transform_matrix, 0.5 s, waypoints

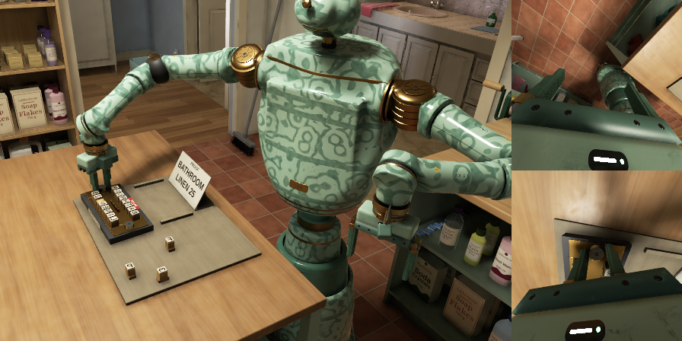R 415 -535 50, 0 0 -100, -100 0 0, 32. L 396 322 182, 0 0 -100, 0 -100 0, 110. Base. Camera 1166 506 799, -73 -47 -49, -56 83 4
right matrix: -0.003 -1.000 -0.003 0.415 -1.000 0.003 -0.003 -0.535 0.003 0.003 -1.000 0.050; gripper: 0.032
left matrix: 1.000 0.000 -0.001 0.396 0.000 -1.000 0.000 0.322 -0.001 0.000 -1.000 0.182; gripper: 0.110
base: 0.000 0.000 0.000

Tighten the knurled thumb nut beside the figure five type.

right matrix: 0.919 -0.394 -0.004 0.415 -0.394 -0.919 0.000 -0.535 -0.004 0.002 -1.000 0.049
left matrix: 1.000 0.000 0.000 0.396 0.000 -1.000 0.000 0.322 0.000 0.000 -1.000 0.182
